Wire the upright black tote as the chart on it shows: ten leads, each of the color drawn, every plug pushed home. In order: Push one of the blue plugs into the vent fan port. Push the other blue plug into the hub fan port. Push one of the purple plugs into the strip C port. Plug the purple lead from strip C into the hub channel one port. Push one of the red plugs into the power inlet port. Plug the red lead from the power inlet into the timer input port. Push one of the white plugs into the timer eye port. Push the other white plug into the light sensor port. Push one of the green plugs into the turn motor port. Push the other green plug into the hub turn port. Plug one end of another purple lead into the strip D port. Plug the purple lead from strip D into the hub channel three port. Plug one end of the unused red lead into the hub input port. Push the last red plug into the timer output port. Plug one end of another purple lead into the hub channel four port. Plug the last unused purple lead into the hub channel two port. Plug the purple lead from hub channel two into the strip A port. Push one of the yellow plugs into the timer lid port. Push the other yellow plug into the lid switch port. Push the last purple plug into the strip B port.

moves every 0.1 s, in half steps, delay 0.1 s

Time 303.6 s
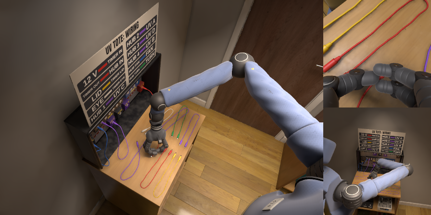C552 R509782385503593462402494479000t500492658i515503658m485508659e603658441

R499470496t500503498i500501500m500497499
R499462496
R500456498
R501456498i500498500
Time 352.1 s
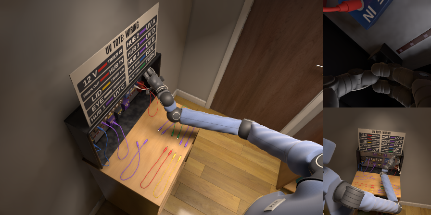C552 R490714491454495589445423467000t500490659i515500658m485503659e636747409

Re508452541
Re507448544
Re507448544
Re504446542
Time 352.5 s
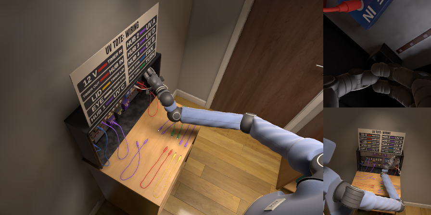C552 R490714491454495589445423467000t500490659i515500658m485503658e638739416

Re504446540
Re501446537
Re500446535
Re498446533
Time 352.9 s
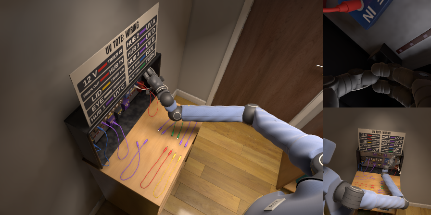C552 R490714491454495589445423467000t500490659i515499658m485503658e639728424

Re498446533
Re498446532
Re495446528
Re494446526
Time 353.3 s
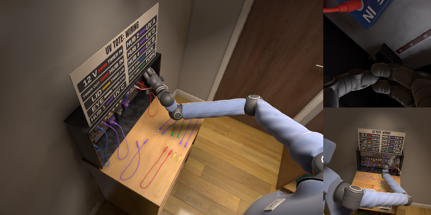C552 R490714491454495589445423467000t500490659i515499658m485503658e639717431

Re494446526
Re492446525
Re493446522
Re491446521
